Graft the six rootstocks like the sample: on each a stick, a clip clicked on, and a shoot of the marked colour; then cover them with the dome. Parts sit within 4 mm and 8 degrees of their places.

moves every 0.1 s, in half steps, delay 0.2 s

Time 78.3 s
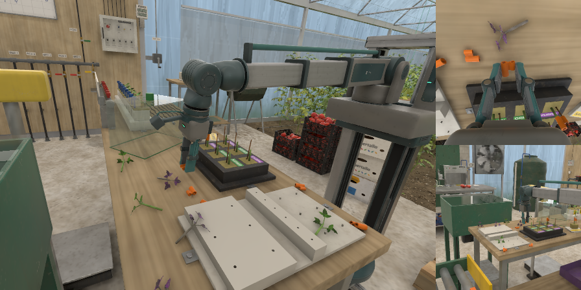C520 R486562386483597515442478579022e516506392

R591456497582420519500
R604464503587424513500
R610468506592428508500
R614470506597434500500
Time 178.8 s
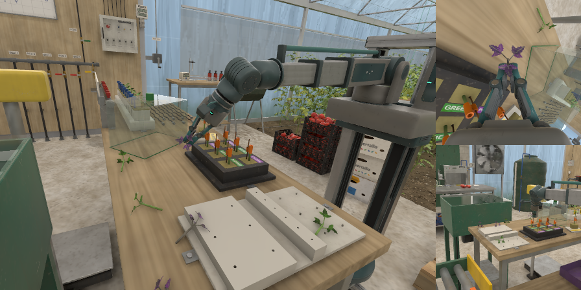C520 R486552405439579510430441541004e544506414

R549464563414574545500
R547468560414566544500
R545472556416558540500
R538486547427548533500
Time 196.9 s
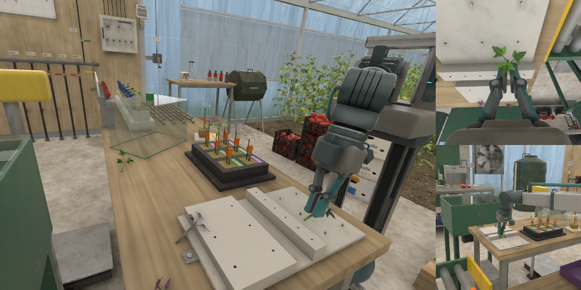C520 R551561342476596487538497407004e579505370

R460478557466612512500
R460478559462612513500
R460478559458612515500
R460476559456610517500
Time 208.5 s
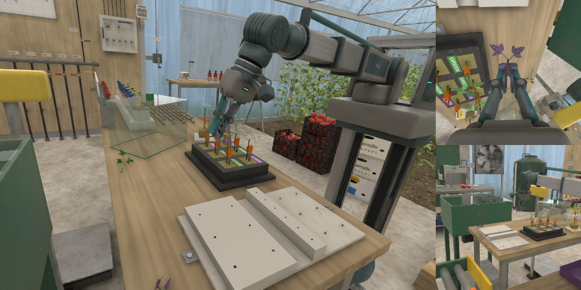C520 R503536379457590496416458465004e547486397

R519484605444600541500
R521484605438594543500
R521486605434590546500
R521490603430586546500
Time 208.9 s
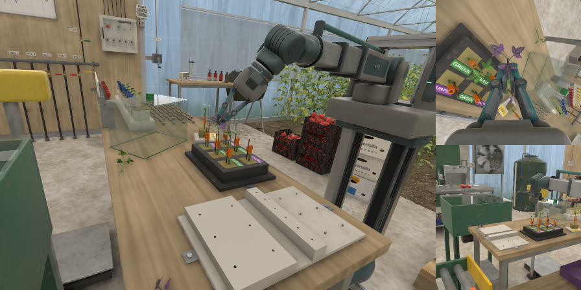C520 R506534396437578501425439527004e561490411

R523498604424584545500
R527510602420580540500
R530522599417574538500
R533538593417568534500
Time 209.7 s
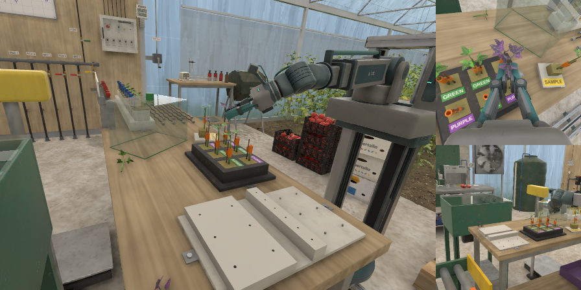C520 R514539427415552510502483599004e583507435

hold
hold
hold
hold
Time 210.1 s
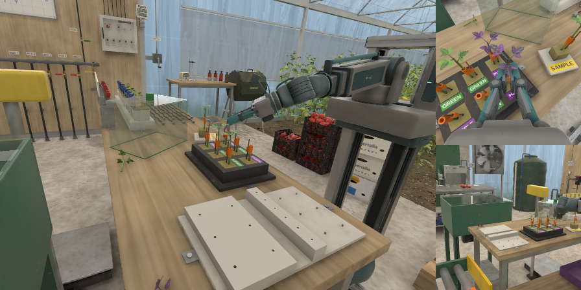C520 R516544431414549512512498599004e586512438

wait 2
R498504500
R498508500
R498512502
R500514500500500498500
R500514500
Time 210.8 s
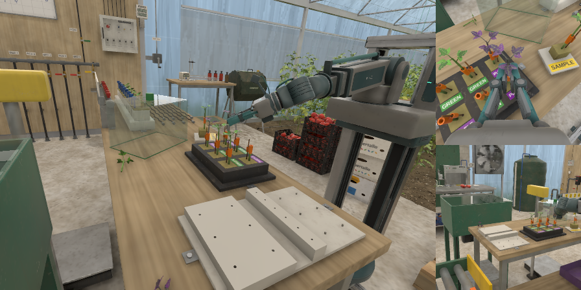C520 R516545431414549512513498599004e585513438

R500514500
R500514500
R500512500
R500512500
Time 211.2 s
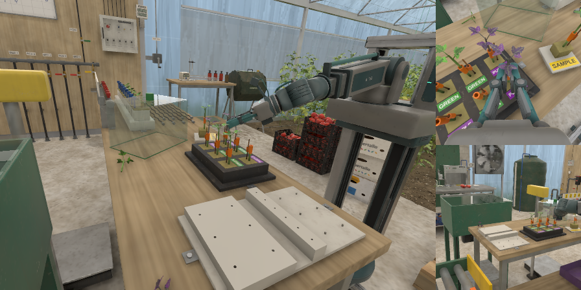C520 R516547431414550512513498599004e585515438

R500512500
R500510500
hold
hold
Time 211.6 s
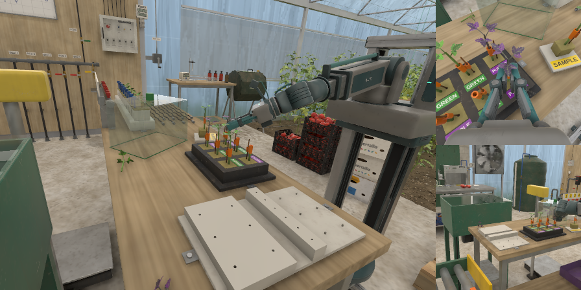C520 R516549431414550512513498599004e585516438

hold
hold
R500500500500500500507
hold
hold
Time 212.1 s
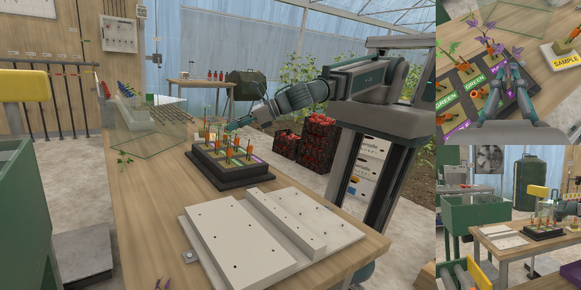C520 R516550431414550512513498599004e585517438

hold
hold
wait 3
R523492497
R545482494
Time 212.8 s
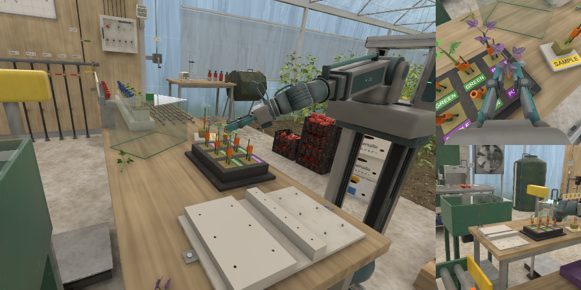C520 R516550431414550512513498599013e585517438

R558470491495502493500
R556460491490506487503
R537450491479512471500
R518444488471518456500
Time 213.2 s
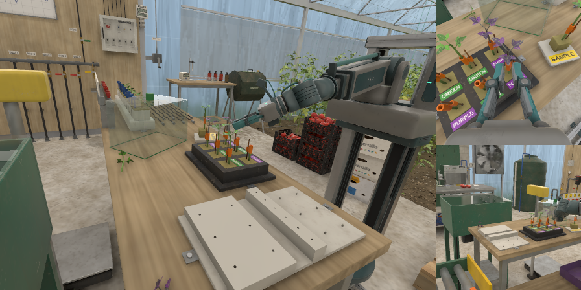C520 R523546430416553512514500599013e591512438

R490444483463524441500
R463448477456530434500
R431458469456534436500
R404470466457538442500
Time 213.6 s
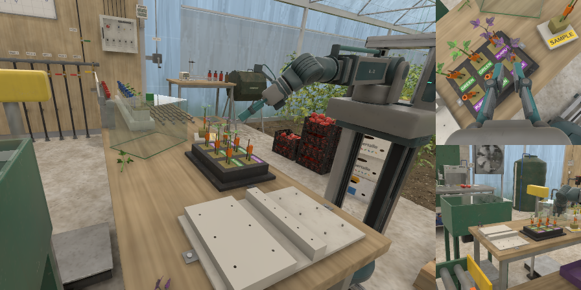C520 R523538428435575510528512595016e581495437

R380484463462540451500
R364494461465542457500
R354502459471542460500
R350504459473544462500
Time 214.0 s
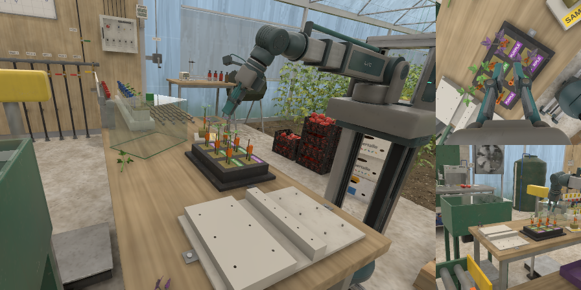C520 R507534423461592502552520583016e551484433

R346506460475544461500
R348506461477544461500
R348506461481544459500
R348506459483546460500
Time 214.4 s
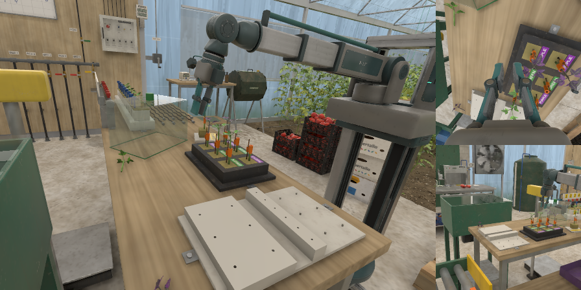C520 R486535417480598496572517567016e525482429

R348504459485546460500
R348506459487546458500
R352508461489544458500
R360516462491542461500
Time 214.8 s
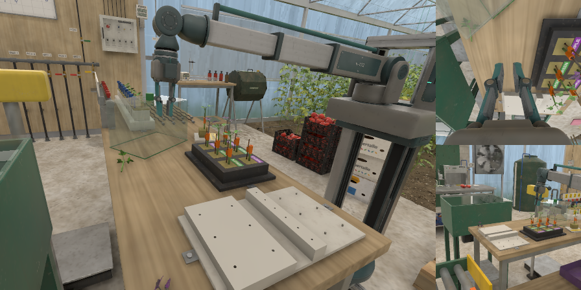C520 R462536410500599490589504546016e489481425

R379538469494536465500
R402562476496528471500
R434594482496520481500
R461614487497512490500
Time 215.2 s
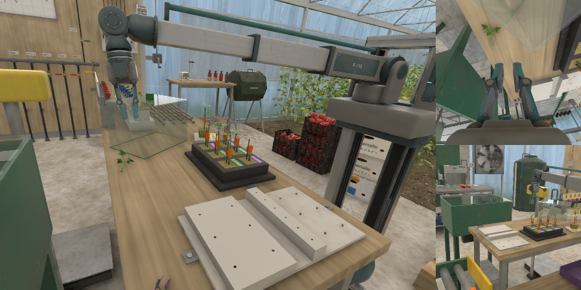C520 R438541403520596483596484524016e451487421

R483626490499508496500
R495620491
R501588494
hold
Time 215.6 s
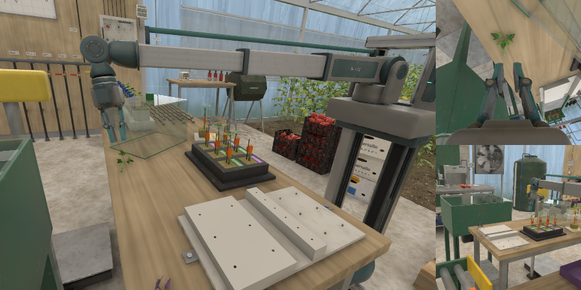C520 R434559401524595481596479518016e444504420

hold
R500504500
hold
hold
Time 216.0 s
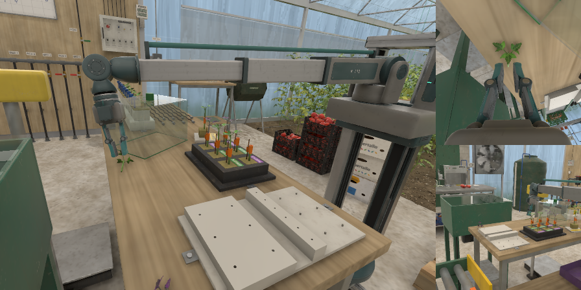C520 R434565401524595480596480518016e444510420

R502512496500504500500
R507524493500506500500
R509534491500506500500
R509536491
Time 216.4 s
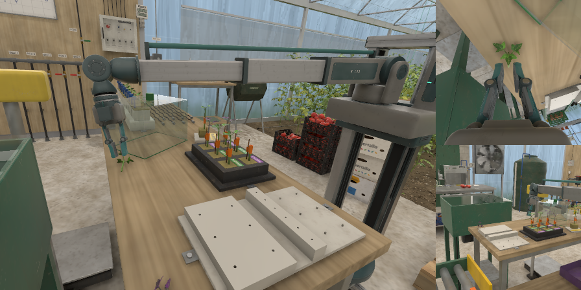C520 R434567400523595480596480517016e444511420

R507528493
R505520495500502500500
R502512498
hold
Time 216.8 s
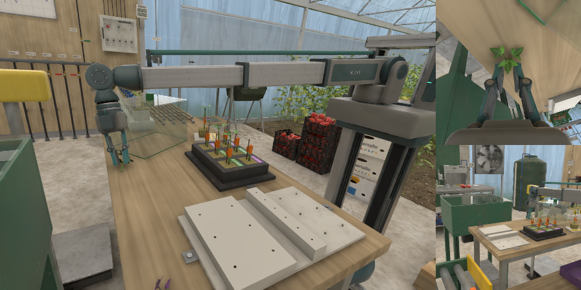C520 R435572399523595480597480515016e446515419

R500502500
R500500500500500500491
hold
hold
hold
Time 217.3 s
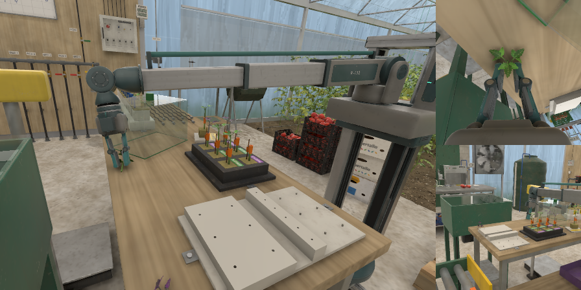C520 R435572399523595480597480514016e446516419

hold
hold
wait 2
R500476500501498504500
R500450500501494508500
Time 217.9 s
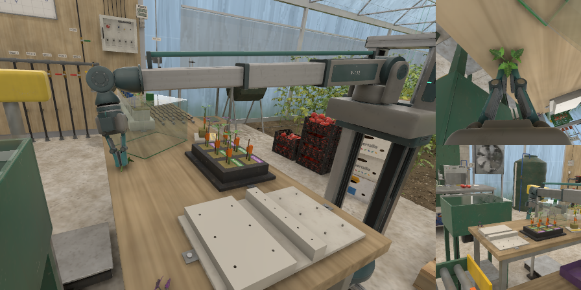C520 R435572399523595480597480515004e446516419

R504420501502484518500
R506400501504474531500
R510380499508460545500
R516364502513450556500
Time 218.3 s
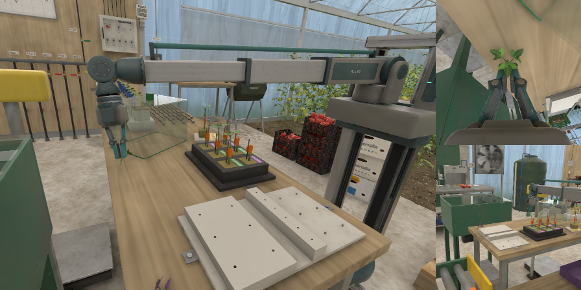C520 R436562399516597482597488521004e450506418

R530366506518442563500
R547378510520440565500
R575406516524442564500
R600434525526446562500
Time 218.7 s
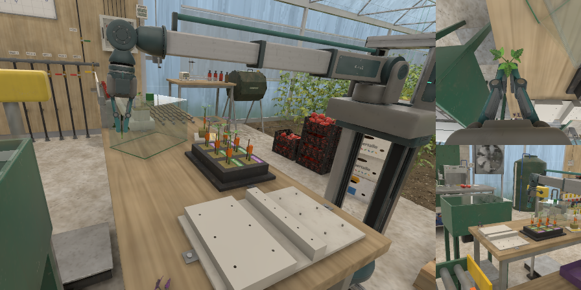C520 R440541400489599490586515549004e469486415

R625462530527450560500
R639480536527454556500
R649488537529458554500
R652492539533460555500
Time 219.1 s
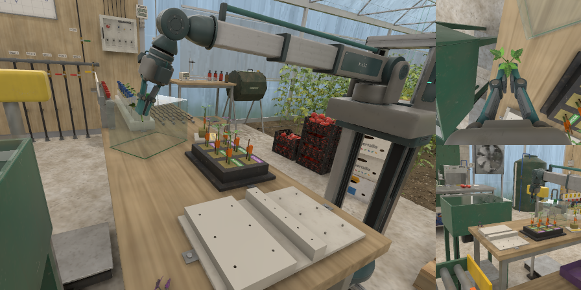C520 R457533404458591496560531573004e503483417

R654494540536462553500
R656496540540464553500
R656496540542466552500
R654496538544468552500
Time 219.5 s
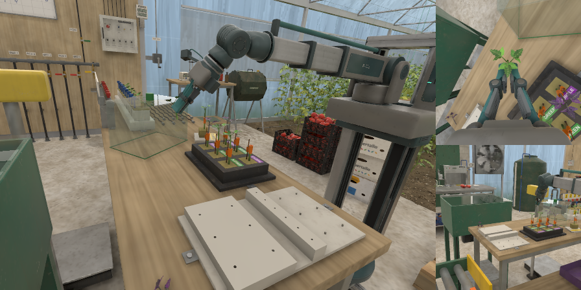C520 R481532411434575500533530589004e541490423

R653500533544472548500
R648508527541474541500
R633526517537480529500
R614544506530486516500
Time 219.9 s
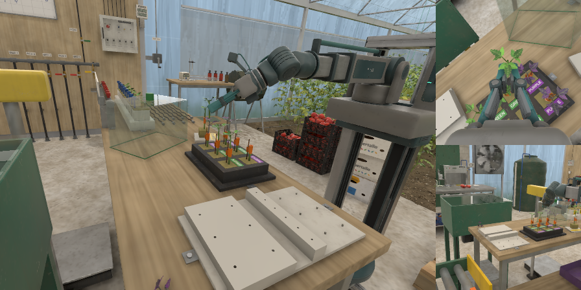C520 R503532416417556502514516598004e567498428

R585560495522490503500
R560568487513494496500
R534554490507498493500
R517532494
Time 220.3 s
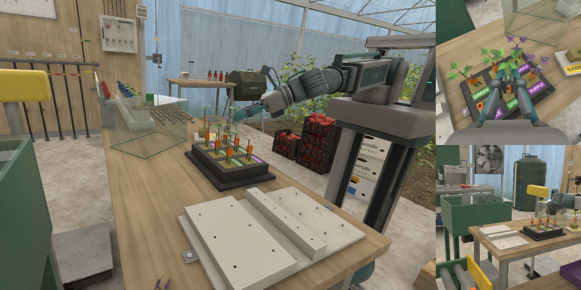C520 R521540417412548503504500600004e591510431

hold
hold
hold
hold
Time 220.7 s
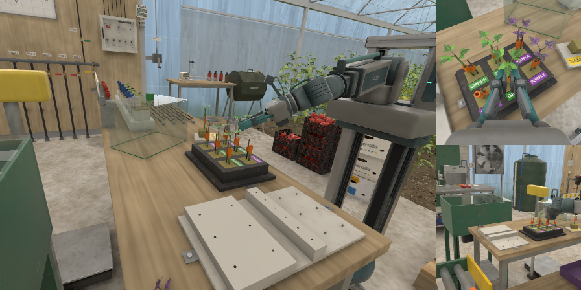C520 R524544416413550504504499600004e592512430

hold
R500504498
R500508498
R500512498
R500514500
R500514500
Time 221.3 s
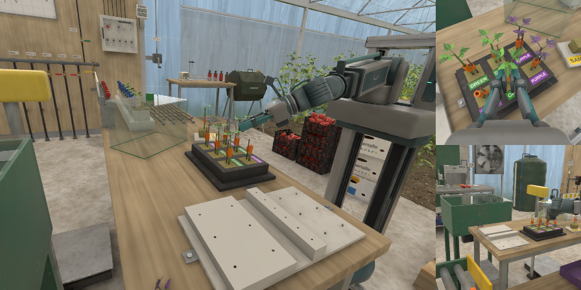C520 R524545416414550504504499600004e592513430

R500514500
R500514500
R500514500
R500514500
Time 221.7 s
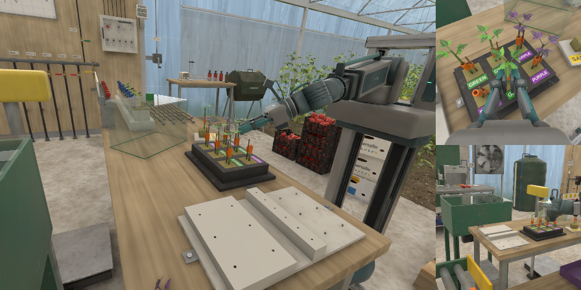C520 R524547416414550504504499600004e592514430

R500514500
hold
hold
hold
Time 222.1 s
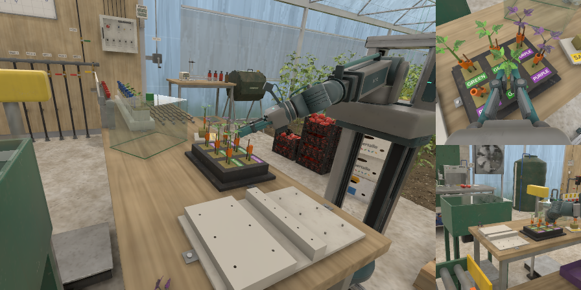C520 R524549416414550504504499600004e592516430

hold
R500500500500500498507
hold
hold
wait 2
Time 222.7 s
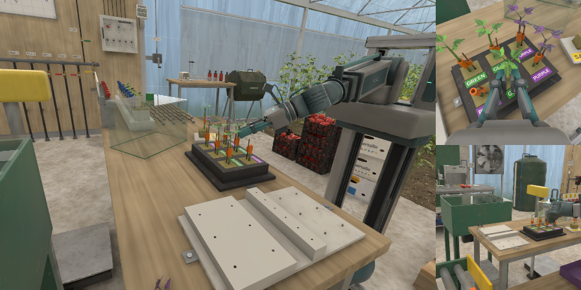C520 R524550416414551504504499600012e591516430

hold
hold
hold
R522492499
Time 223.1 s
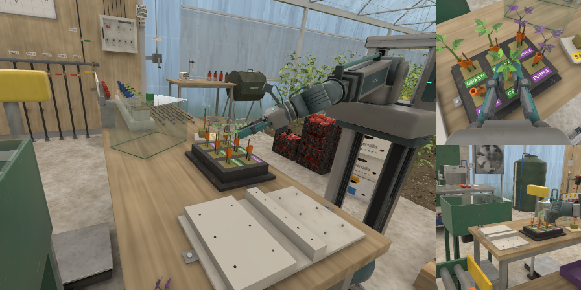C520 R524550416414551504504499600013e591516430

R545484496
R556476485499500496500
R552474472499500490503
R527480447499502480500
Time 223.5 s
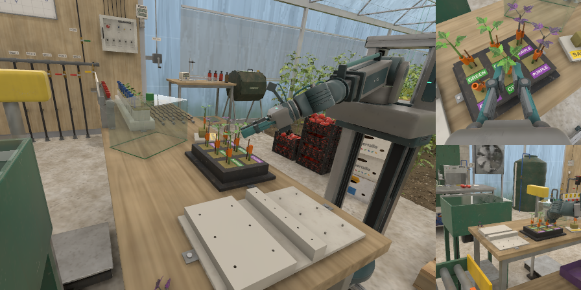C520 R529548415414551504504499600013e596514429

R506488420498502467500
R480498391497502457500
R464506370496502449500
R450512357493500447500
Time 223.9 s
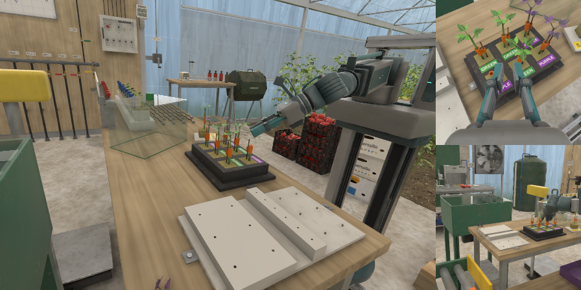C520 R532545405423563505505499600016e593507420

R442516352491500446500
R438520353486498450500
R436524353484498454500
R434526355481498457500
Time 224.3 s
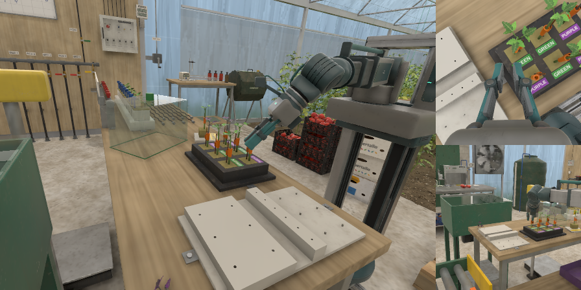C520 R523548382444583502506501600016e573500399

R432526356481498459500
R430526356481498461500
R430526356479498461500
R432526354479500459500
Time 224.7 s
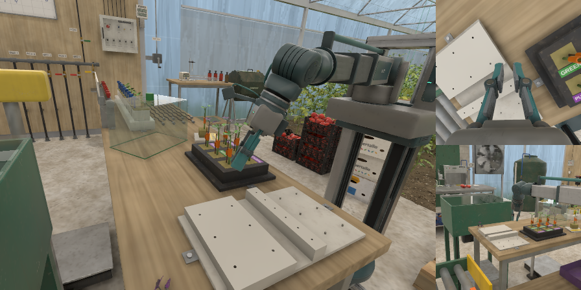C520 R513552359464593493506510599016e551499380

R434526355481504459500
R436526355481508457500
R438526355483512456500
R439528357485514456500
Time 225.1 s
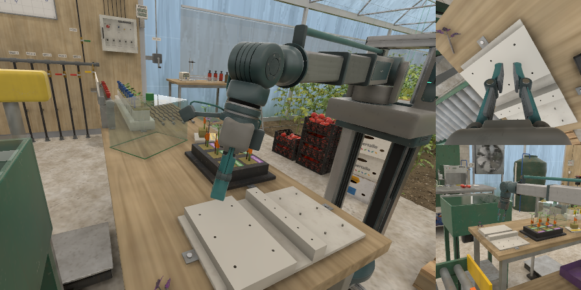C520 R503556335486598484511518598016e529500362

R445530364487516458500
R453538377491514463500
R464540399494512469500
R477532430495508479500
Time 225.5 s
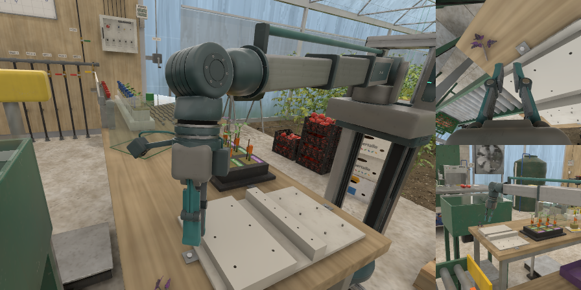C520 R495560316505597478522521595016e512503348

hold
hold
hold
R500502500500500500500
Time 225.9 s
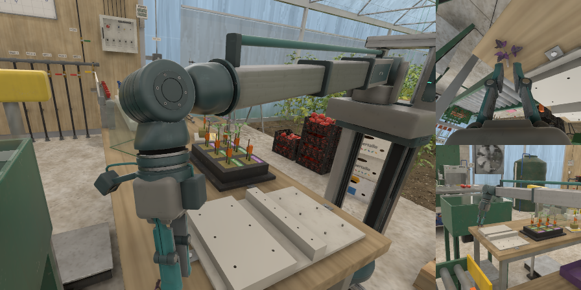C520 R491565305515596475528520594016e500509336

hold
hold
hold
R502512496500498500500
R505526493500496498500
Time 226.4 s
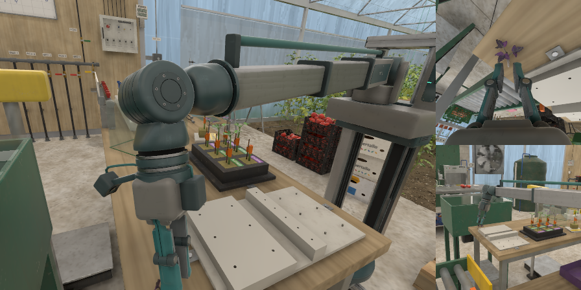C520 R491565305515596475528520594016e500509336

R505534489
R505536489
R505528491
R505520495
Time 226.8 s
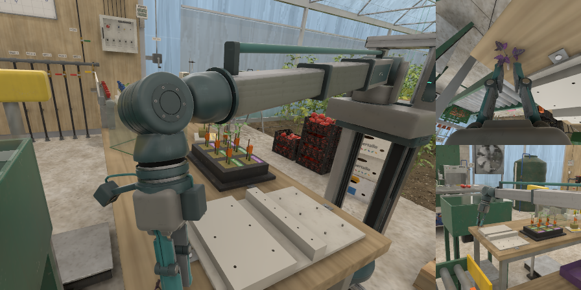C520 R492570303517595475527520594016e500513335

hold
hold
R500502498
R500502500500498500491
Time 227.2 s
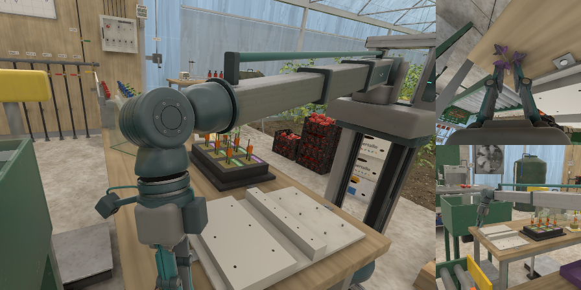C520 R492572303517595475527520594016e501516334

hold
R500500500
hold
hold
hold
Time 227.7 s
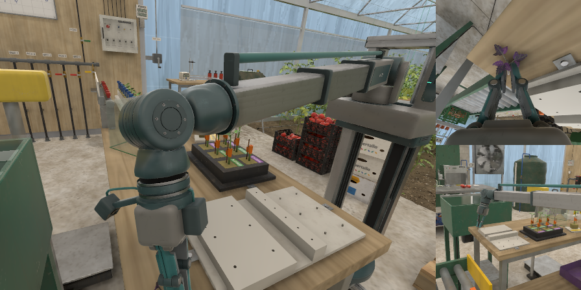C520 R492572303517595475526520595004e501516334

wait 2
R503480506500500502500
R506460517501500506500
R515446540504500517500
R526446566508498529500
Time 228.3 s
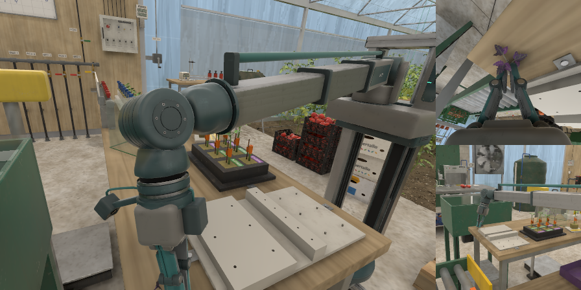C520 R492571303516596475526520595004e502514335

R540452596513496544500
R549456621515494556500
R557458640518494565500
R562458649520494567500
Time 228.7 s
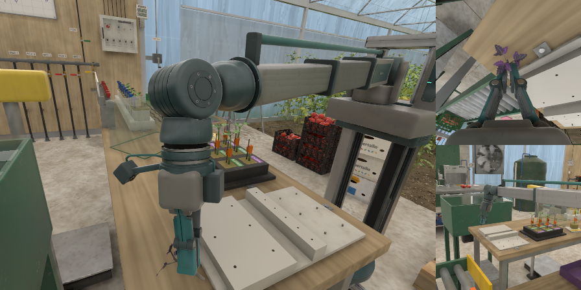C520 R496563314501598480521520596004e517505345

R565460651519496569500
R567460652519496569500
R572460650518498569500
R572458650518498569500
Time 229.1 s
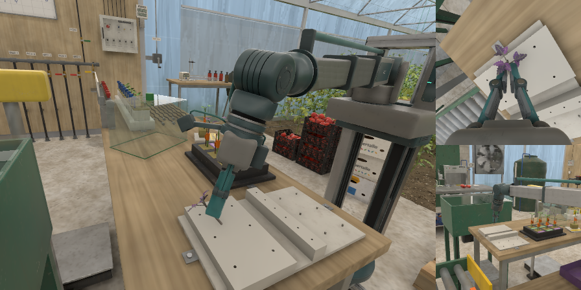C520 R506556337465593489512516598004e547503364

R572458650516500565500
R569458652517500561500
R565460653516500550500
R563464653515500542500
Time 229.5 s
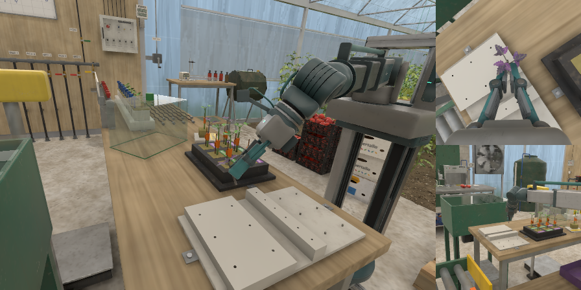C520 R517550361434575496506511599004e574506385

R558468648514500534500
R553476640512500530500
R543490618509500521500
R535502593508502517500
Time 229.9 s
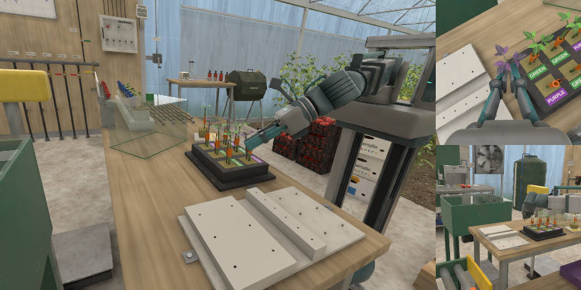C520 R526544386418558500504505600004e591509407

R521506559
hold
hold
hold
